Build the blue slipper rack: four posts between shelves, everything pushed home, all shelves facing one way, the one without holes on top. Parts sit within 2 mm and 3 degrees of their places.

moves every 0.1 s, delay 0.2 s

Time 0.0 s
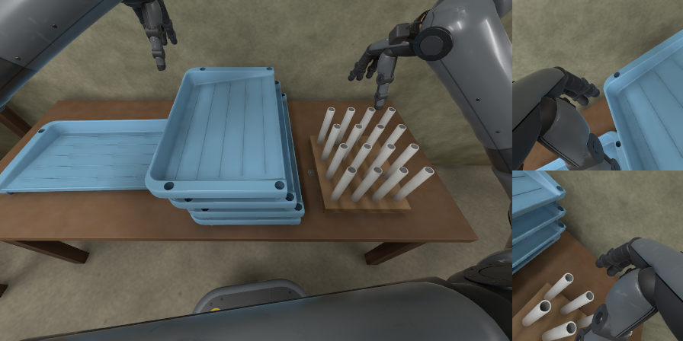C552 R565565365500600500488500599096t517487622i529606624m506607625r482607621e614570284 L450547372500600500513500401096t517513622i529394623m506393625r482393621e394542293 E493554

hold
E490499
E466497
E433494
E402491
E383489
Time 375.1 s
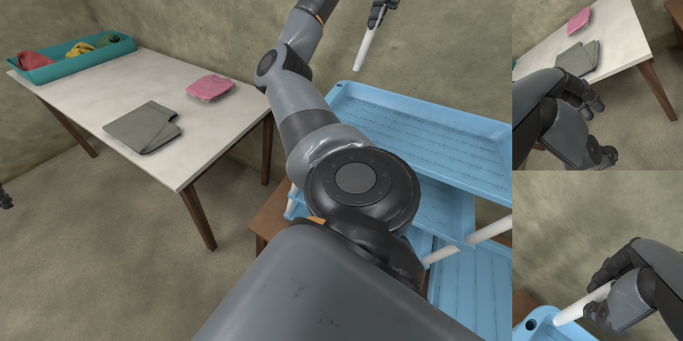C549 R576536415501600500549500587011t517532623i525560625m506560624r486542557e513544355 L366588303500600500473500404046t517485623i526422624m506422624r485422621e385545195 E450550

hold
hold
hold
hold
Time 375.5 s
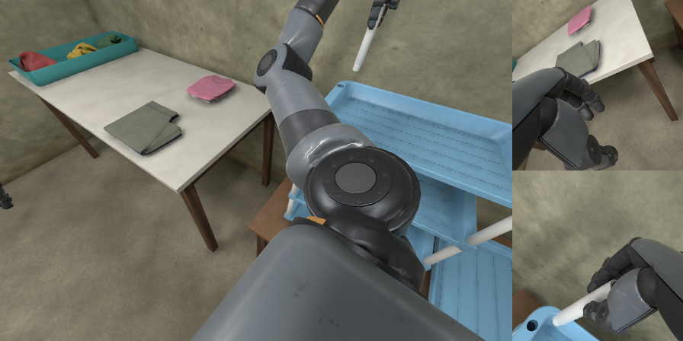C548 R576536415501600500549500587011t517532623i525560625m506560624r486542557e512544355 L366588303500600500473500404046t517485623i526422624m506422624r485422621e384545196 E450550

hold
R500500506500499500500
R499503512500498500500
R500515509
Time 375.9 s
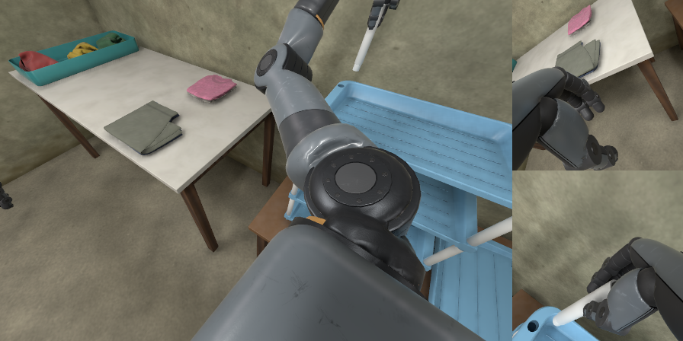C548 R576536415501600500549500587011t517532623i525560625m506560624r486542557e513544355 L366588303500600500473500404046t517485623i526422624m506422624r485422621e384545196 E450550

R500525503
R500519501
hold
hold
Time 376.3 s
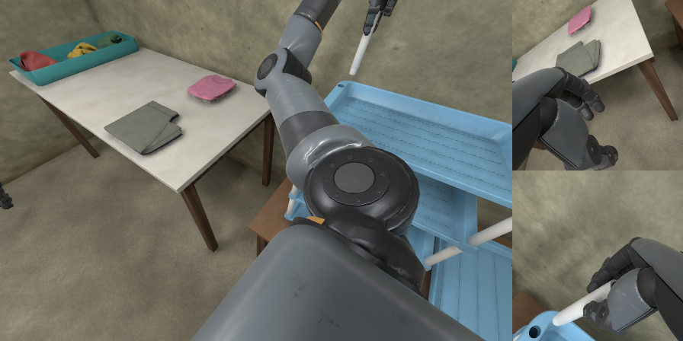C548 R576543419501600500547500588011t517532623i525560625m506560624r486542557e512548355 L366588303500600500473500404046t517485623i526422624m506422624r485422621e384545195 E450550

hold
R500500499
R499500499
R494502497t506547472m500474484
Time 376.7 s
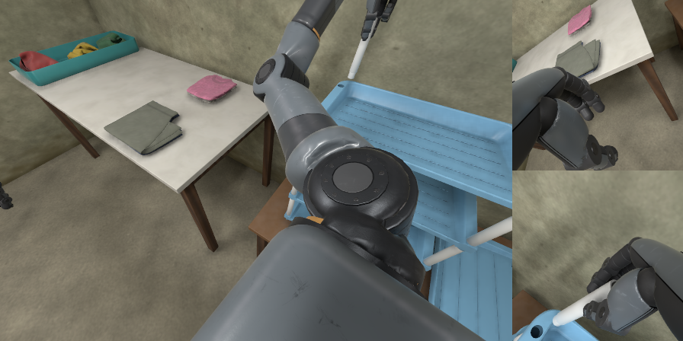C548 R576543419501600500547499588011t517532623i525560625m506560624r486542557e512548355 L366588303500600500473500404046t517485623i526422624m506422624r485422621e384545196 E450550

R488503494501500499500
R484504492501500498500
R483504492501500498500
R487505493
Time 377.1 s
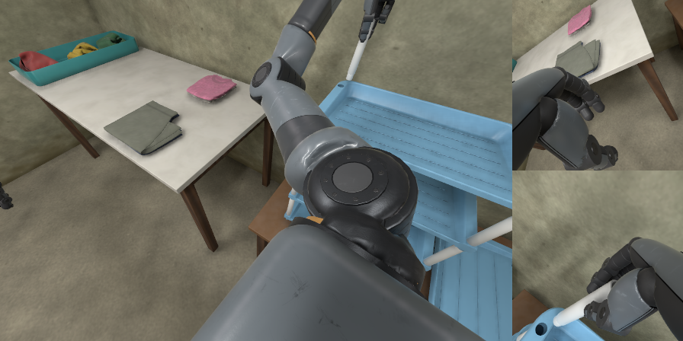C548 R573544417502600501547498588011t515532623i525559625m506561625r486542557e507552354 L366588303500600500473500404046t517485623i526422624m506422624r485422621e384545196 E450550

R492506495500500499500
R497506498
R500506500
R502506500
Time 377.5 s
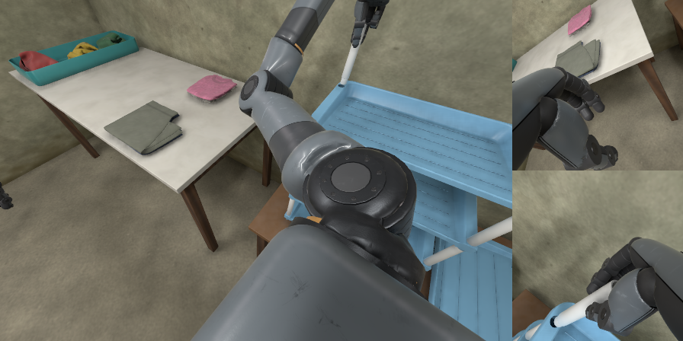C548 R568547414504600502547497588011t514532623i525559625m506561625r486542557e504556352 L366588303500600500473500404046t517485623i526422624m506422624r485422621e384545196 E450550

R502506500t511547472m500472483
R501506500
R500508501
hold
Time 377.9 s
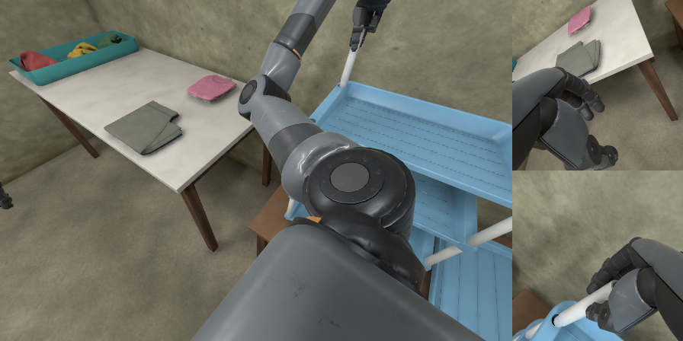C548 R569548415504600502547496588011t514532623i525559625m506561625r486542557e504557352 L366588303500600500473501404046t517485623i526422624m506422624r485422621e384545196 E450550

R501508502
hold
hold
R500504502t512547471
R500501503
